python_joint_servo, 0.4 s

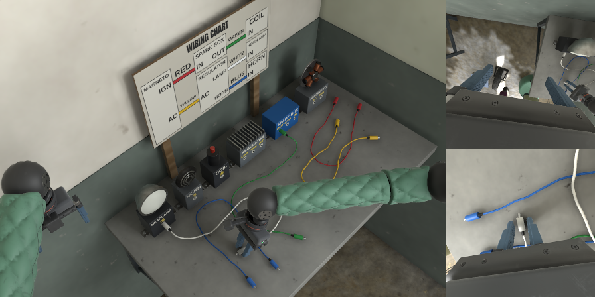R joints 35 28 -65 99 51 -72 -28, 652 23 19, 2 34 -94, 100 -7 0, 26. L joints 63 55 -60 94 75 -98 34, 822 421 352, 0 0 -100, 0 -100 0, 110. Torso joints 915. Base. Camera 165 376 1288, 52 -33 -79, -60 -80 -6
right.servo_j([0.605, 0.491, -1.136, 1.725, 0.898, -1.254, -0.490])
right.gripper.move(0.026)
left.servo_j([1.095, 0.957, -1.042, 1.642, 1.306, -1.710, 0.594])
left.gripper.move(0.110)
torso.move(0.915)
base.move(0.000, 0.000, 0.000)

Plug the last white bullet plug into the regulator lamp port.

right.servo_j([0.602, 0.491, -1.137, 1.722, 0.897, -1.251, -0.492])
right.gripper.move(0.000)
